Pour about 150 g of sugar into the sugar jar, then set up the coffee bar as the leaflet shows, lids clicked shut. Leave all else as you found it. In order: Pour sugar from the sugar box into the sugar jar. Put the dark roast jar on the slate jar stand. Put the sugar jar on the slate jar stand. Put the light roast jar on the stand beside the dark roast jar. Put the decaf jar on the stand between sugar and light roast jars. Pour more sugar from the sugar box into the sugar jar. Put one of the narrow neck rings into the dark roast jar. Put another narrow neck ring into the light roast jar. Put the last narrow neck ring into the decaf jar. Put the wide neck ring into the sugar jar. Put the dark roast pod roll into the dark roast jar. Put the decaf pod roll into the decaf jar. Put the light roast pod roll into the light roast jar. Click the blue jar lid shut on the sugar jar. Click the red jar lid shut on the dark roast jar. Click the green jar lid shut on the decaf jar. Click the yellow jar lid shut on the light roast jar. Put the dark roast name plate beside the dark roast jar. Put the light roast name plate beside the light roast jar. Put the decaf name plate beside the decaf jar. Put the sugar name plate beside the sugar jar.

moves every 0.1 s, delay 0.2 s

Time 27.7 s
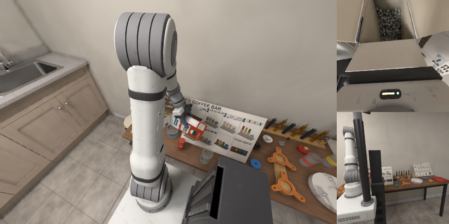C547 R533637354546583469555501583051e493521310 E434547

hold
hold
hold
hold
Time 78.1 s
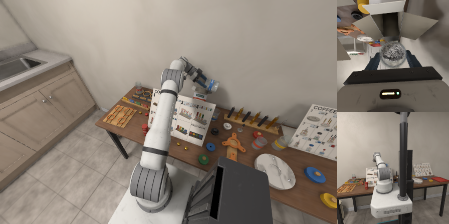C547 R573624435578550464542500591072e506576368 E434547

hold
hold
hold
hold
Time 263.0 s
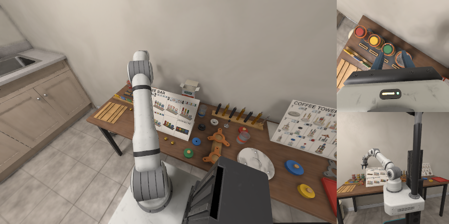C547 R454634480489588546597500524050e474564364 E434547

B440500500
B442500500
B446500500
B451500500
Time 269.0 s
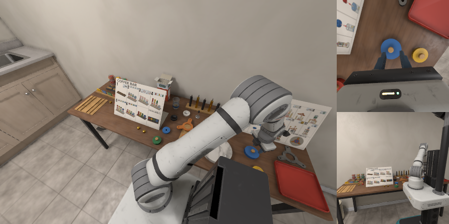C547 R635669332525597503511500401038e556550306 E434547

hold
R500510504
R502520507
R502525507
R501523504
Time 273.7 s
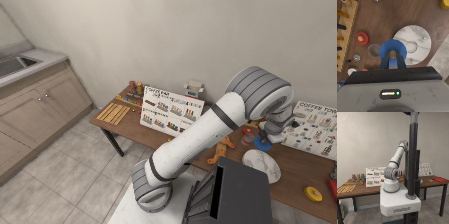C547 R636653335526597503511500401020e551544305 E434547

B543500501
B536500501
B528500501
B519500501
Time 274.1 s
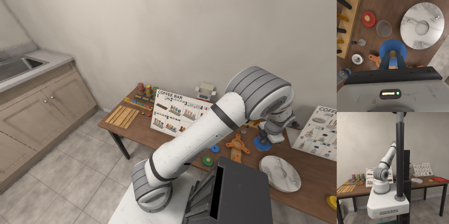C547 R636653335526597503511500401020e551544305 E434547

B510500501
hold
hold
R500498500 B500500500
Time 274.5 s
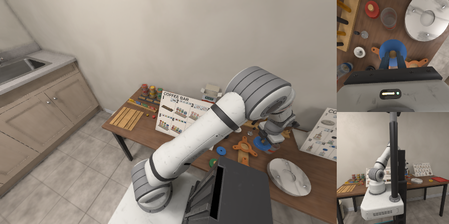C547 R636653335526597503511500401020e551544305 E434547

R500487500
R500474500
R500460500
R499451502
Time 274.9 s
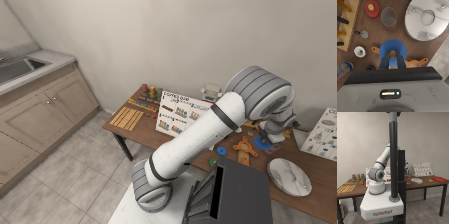C547 R636651335526597503511500401020e550543304 E434547

R496447508500499500500
R491449514
R485457525500498500500
R478467534500497500500
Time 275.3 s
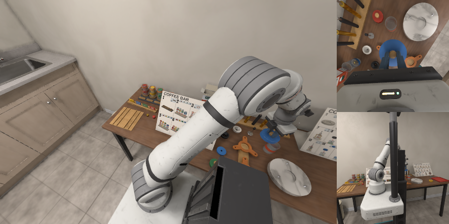C547 R635632336526597503511500401020e543537302 E434547

R474481542500496500500
R471491545500495501500
R470497547500495501500
R470499547500495500500
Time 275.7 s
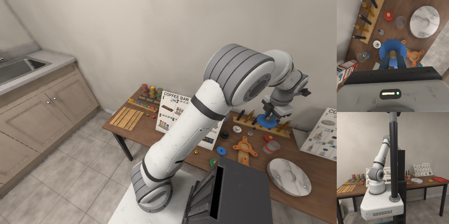C547 R628618347526596504514500401020e534532305 E434547

R469500546500495500500
R468501545501496500500
R467502544501496500500
R465503543500495501500
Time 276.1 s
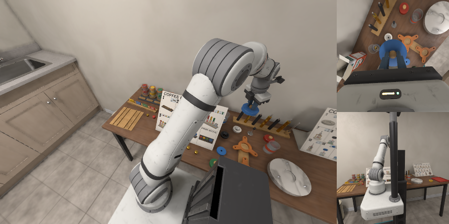C547 R614617369526597505523499403020e529532312 E434547

R464504543500495501500
R463504542500495500500
R462504540501495500500
R460505538501495500500
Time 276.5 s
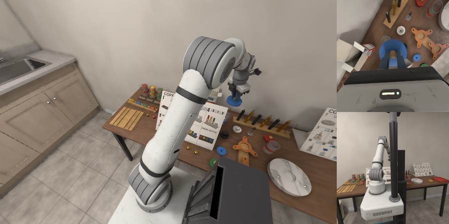C547 R599618388525597507529500404020e524533320 E434547

R459506537500496500500
R458507536500496500500
R457508534500495501500
R457507533500495501500
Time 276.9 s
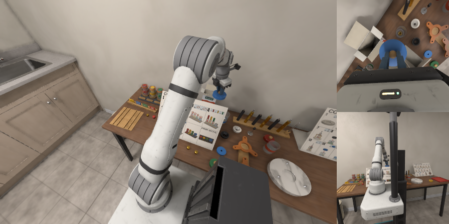C547 R582620405525596509535500406020e519535327 E434547

R456508532500495500500
R455510531501495500500
R455509531501495500500
R455509530500496501500
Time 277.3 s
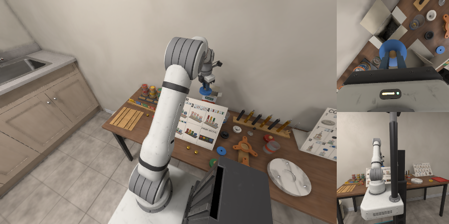C547 R564624420524597510542499409020e512537335 E434547

R455510531500496501500
R455509531500495500500
R455509530500495500500
R455510530501496500500
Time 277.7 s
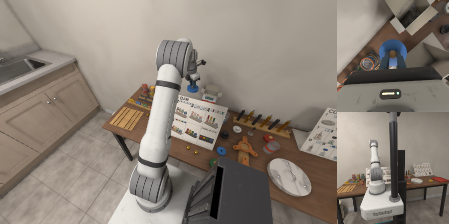C547 R544628433523597512548500412020e505541342 E434547

R455510531501496500500
R456511530500495501500
R459519528500495501500
R464528525500496500500
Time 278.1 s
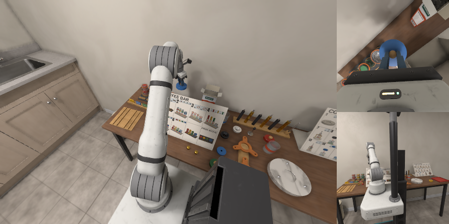C547 R525632446522596514553500415020e498548351 E434547

R473535518
R483536511501498500500
R493530504
R498521501
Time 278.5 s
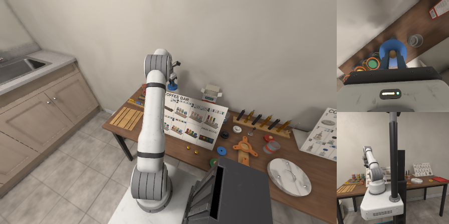C547 R510643457521597514558499418020e491558360 E434547

R499511500
hold
hold
hold
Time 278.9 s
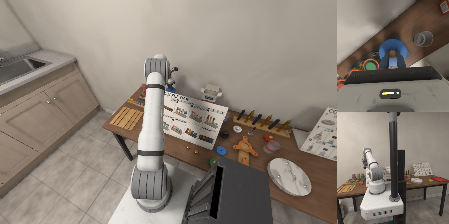C547 R508653458521597515559500419020e491562363 E434547

R499502501
R498504501
R498505501
R498504501
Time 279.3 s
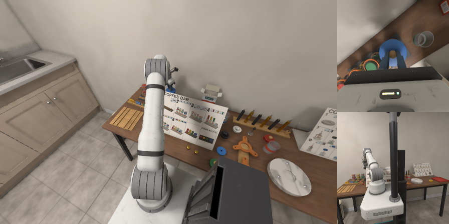C547 R507653458521597515559500419020e490563363 E434547

R498504501
R499504500
R500503500
R500503500
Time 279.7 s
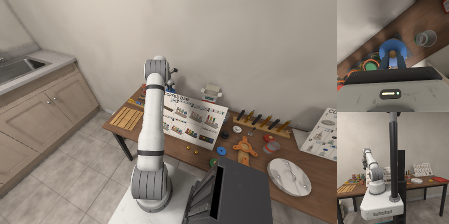C547 R506655459521597515559500419020e490564364 E434547

R500503500
R500503500
R500505499
R500508499
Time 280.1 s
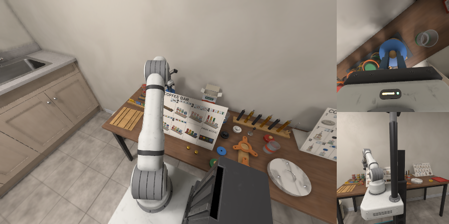C547 R506657459521597515559500419020e490565365 E434547

R500510500
R500510500
R500510500
R500512499
